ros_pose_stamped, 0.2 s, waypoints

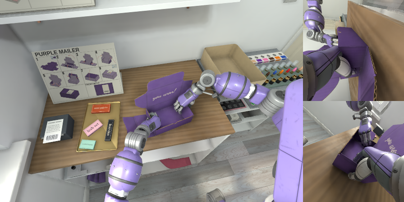R 578 -79 832, 0 -6 -100, 3 100 -6, 30, tips 15 30 125, 21 75 126, 4 75 126, -12 72 122. L 606 122 827, 77 -9 -63, 7 100 -5, 0, tips 12 -41 123, 22 -52 126, 4 -53 125, -13 -52 123. Base. Camera 253 271 1548, 52 -24 -82, -41 -91 0
right_pose: {position: {x: 0.5779, y: -0.0790, z: 0.8322}, orientation: {x: 0.013, y: 0.999, z: -0.032, w: 0.000}}
right_gripper: {position: 0.0301}
right_thumb: {thumb_x: 0.0154, thumb_y: 0.0297, thumb_z: 0.1246}
right_index: {index_x: 0.0214, index_y: 0.0748, index_z: 0.1256}
right_middle: {middle_x: 0.0038, middle_y: 0.0750, middle_z: 0.1257}
right_ring: {ring_x: -0.0125, ring_y: 0.0720, ring_z: 0.1217}
left_pose: {position: {x: 0.6063, y: 0.1217, z: 0.8266}, orientation: {x: 0.023, y: 0.904, z: -0.038, w: 0.426}}
left_gripper: {position: 0.0000}
left_thumb: {thumb_x: 0.0121, thumb_y: -0.0406, thumb_z: 0.1234}
left_index: {index_x: 0.0218, index_y: -0.0522, index_z: 0.1262}
left_middle: {middle_x: 0.0037, middle_y: -0.0529, middle_z: 0.1246}
left_ring: {ring_x: -0.0126, ring_y: -0.0524, ring_z: 0.1225}
base: {forward: 0.0000, left: 0.0000, turn_left: 0.000}

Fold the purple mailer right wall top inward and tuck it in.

right_pose: {position: {x: 0.5788, y: -0.0820, z: 0.8302}, orientation: {x: 0.014, y: 0.999, z: -0.031, w: -0.002}}
right_gripper: {position: 0.0265}
right_thumb: {thumb_x: 0.0154, thumb_y: 0.0337, thumb_z: 0.1246}
right_index: {index_x: 0.0214, index_y: 0.0752, index_z: 0.1256}
right_middle: {middle_x: 0.0044, middle_y: 0.0751, middle_z: 0.1260}
right_ring: {ring_x: -0.0124, ring_y: 0.0717, ring_z: 0.1217}
left_pose: {position: {x: 0.6073, y: 0.1215, z: 0.8156}, orientation: {x: 0.025, y: 0.903, z: -0.036, w: 0.428}}
left_gripper: {position: 0.0002}
left_thumb: {thumb_x: 0.0189, thumb_y: -0.0698, thumb_z: 0.1094}
left_index: {index_x: 0.0187, index_y: -0.0308, index_z: 0.1163}
left_middle: {middle_x: 0.0048, middle_y: -0.0451, middle_z: 0.1204}
left_ring: {ring_x: -0.0117, ring_y: -0.0468, ring_z: 0.1199}
base: {forward: 0.0007, left: -0.0002, turn_left: 0.000}
